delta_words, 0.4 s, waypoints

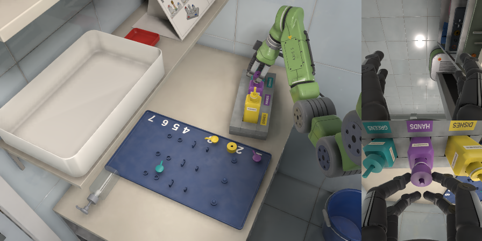R 211 851 916, -33 94 9, -27 0 -96, 30, tips 18 -23 146, 18 23 146, -18 10 142, -18 -9 142. L -259 910 109, 0 100 0, 51 0 86, 126, tips 18 74 147, 18 -74 147, -18 -74 147, -18 74 147. Base. Camera 1873, -5 77 64, 100 7 0

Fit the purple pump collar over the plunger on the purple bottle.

R down 17 away 1 close 15t500510497i500485495m500500500r500500500 L right 0 tipaway 0 B500500500
